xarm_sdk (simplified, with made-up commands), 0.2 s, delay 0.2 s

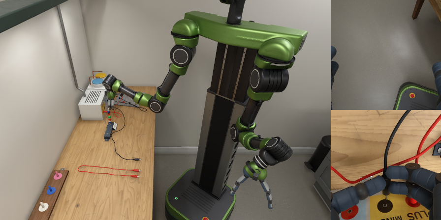R 244 -694 52, 17 7 -98, 69 70 18, 1, tips 0 -9 125, 12 9 129, -12 9 130. L 362 360 153, 47 25 -85, 22 -96 -16, 126, tips 0 75 145, 12 -74 147, -12 -74 147. Base. Camera 1005 406 961, -64 -51 -58, -64 77 3
right.set_servo_cartesian([243.8, -694.2, 52.4, 169.9, 4.0, 134.8])
right.set_gripper_position(3)
right.move_thumb(0.0, -8.7, 125.4)
right.move_index(11.5, 8.6, 128.9)
right.move_middle(-11.5, 9.2, 130.3)
left.set_servo_cartesian([361.6, 359.7, 152.6, -169.1, -30.4, 7.4])
left.set_gripper_position(850)
left.move_thumb(0.0, 75.2, 145.4)
left.move_index(11.5, -74.1, 146.5)
left.move_middle(-11.5, -74.1, 146.5)
base.move(0.0, 0.0, 0.0)

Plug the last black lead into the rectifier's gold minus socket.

right.set_servo_cartesian([243.8, -695.6, 49.6, 170.1, 4.3, 134.7])
right.set_gripper_position(0)
right.move_thumb(0.0, 11.3, 109.4)
right.move_index(11.5, -9.2, 117.0)
right.move_middle(-11.5, -11.7, 116.3)
left.set_servo_cartesian([361.6, 359.5, 152.6, -169.2, -30.4, 7.5])
base.move(0.0, 0.1, 0.0)
